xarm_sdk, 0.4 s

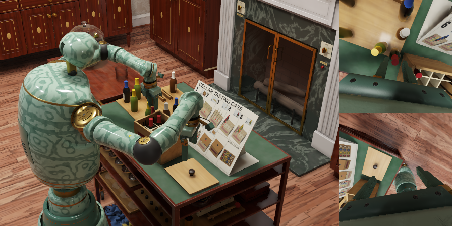R 420 -382 1039, 0 0 -100, -72 -70 0, 110. L 507 158 929, 11 3 -99, 23 -97 0, 36. Base. Camera -286 -1653 2072, 38 77 -51, 90 -44 0
right.set_servo_cartesian([420.0, -382.4, 1039.4, -180.0, 0.3, -45.9])
right.set_gripper_position(850)
left.set_servo_cartesian([506.6, 158.0, 929.2, -180.0, -6.7, 13.5])
left.set_gripper_position(279)
base.move(0.0, 0.0, 0.0)

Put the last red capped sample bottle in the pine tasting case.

right.set_servo_cartesian([419.9, -382.4, 1039.6, -180.0, 0.3, -45.9])
left.set_servo_cartesian([507.0, 157.9, 916.7, -180.3, -7.0, 13.6])
